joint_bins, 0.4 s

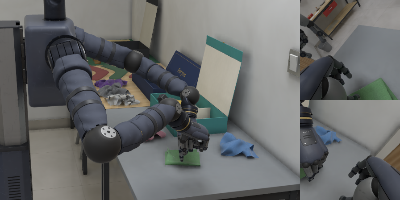R joints 14 64 -30 124 42 -52 49, 473 -240 926, 6 26 -96, 99 9 8, 29, tips 15 16 125, 15 77 126, 6 43 74, -10 40 66, -21 39 59. L joints 68 7 -93 66 106 -55 -64, 481 -109 849, -1 -1 -100, 36 93 -2, 24, tips 15 -19 125, 15 -74 126, 6 -43 74, -10 -40 66, -22 -39 59. Torso joints 741. Base. Camera -38 -1567 1556, 25 92 -31, 97 -25 2

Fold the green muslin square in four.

128 128 128 128 128 128 128 75 128 128 128 128 128 128 128 128 128 128 128 128 128 128 128 121 125 129 119 126 129 120 65 128 128 128 128 128 128 128 128 128 128 128 128 128 128 128 128 128 128 128
